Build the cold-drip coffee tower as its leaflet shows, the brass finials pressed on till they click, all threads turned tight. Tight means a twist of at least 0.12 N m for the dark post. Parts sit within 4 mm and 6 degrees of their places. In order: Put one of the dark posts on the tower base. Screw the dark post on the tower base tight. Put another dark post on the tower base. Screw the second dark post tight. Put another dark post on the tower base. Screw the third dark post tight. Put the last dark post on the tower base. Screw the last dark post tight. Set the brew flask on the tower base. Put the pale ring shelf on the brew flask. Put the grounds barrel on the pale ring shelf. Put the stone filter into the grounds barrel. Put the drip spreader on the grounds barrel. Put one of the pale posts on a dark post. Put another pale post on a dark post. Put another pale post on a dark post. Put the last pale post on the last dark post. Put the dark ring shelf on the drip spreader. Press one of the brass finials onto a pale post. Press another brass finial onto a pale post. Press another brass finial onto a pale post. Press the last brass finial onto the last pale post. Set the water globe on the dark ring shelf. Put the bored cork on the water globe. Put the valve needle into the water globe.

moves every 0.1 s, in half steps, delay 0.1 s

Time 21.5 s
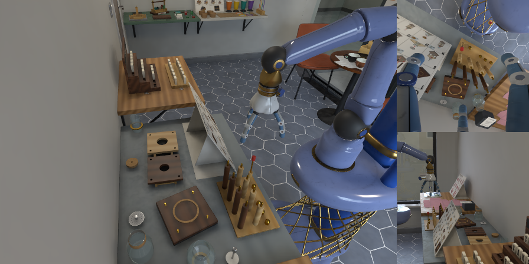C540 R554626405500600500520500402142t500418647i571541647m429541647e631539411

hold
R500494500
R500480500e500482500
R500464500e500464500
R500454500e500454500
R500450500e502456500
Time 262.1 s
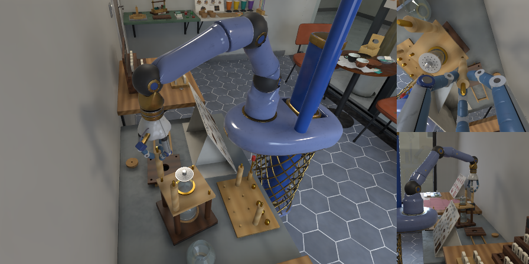C540 R471627375500600500427500568016t500484646i515509646m487507646e536548419

R500504502498500500500
R502508502
R502510502498500500500
R502512500498500500500
R500512500
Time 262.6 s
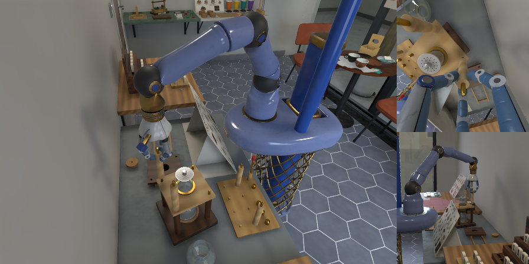C540 R471629375500600499427501568016t500484646i515509646m487507646e537548420

R500512502
R500510502
R500510500
R500510500
R500512500
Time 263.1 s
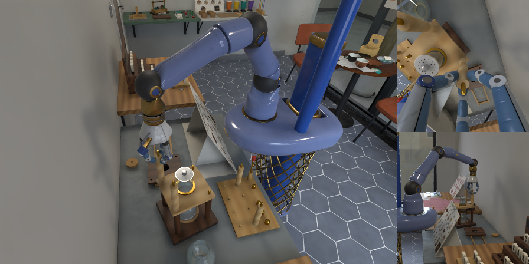C540 R471633375500600498427501568016t500484646i515509646m487507646e536549419

R500510500
R500510500
R500510500
R500508502
R500498500
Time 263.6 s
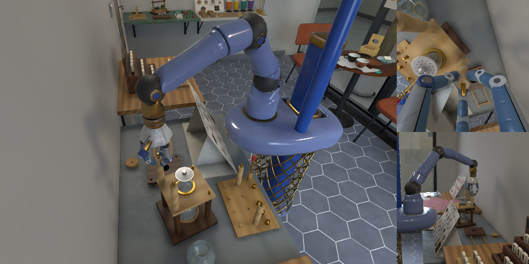C540 R471635375500600498427501568016t500484645i515509646m487507646e536549419

hold
R500500500
hold
hold
hold
Rt500507497i490494495m510495495
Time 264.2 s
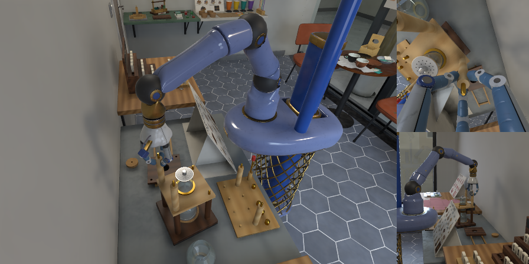C540 R471634375500600498427501568016t500484645i515509646m487507646e536549419

R500500500500498500500t500501500i499499500m501499500
R500498500t500499500i501500500m499500500
R500494500t500499500i501501500m499501500
R500478500t500498499i501501499m499501499
R500458500500502500500t500498499i502501499m498501499
R500444500t500496500i503502500m497502500
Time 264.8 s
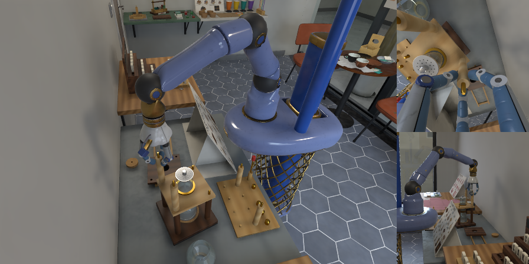C540 R471631375500600498426501567021t500481646i517510646m485508646e536548420

R504444502t500498500i502501500m497502500
R527456510t500497501i503502501m495503501
R556474518t500497501
R584502528
R603528534i502501500m498501500
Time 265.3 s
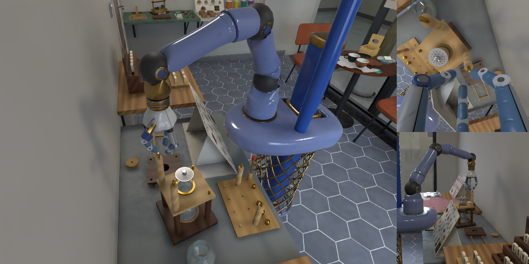C540 R479621377500600498427501568031t500477646i520512647m480511646e545539426

R609544538t500499500
R609552540502500498500t500499500i501500500
R607556540
R603556540
R603558540
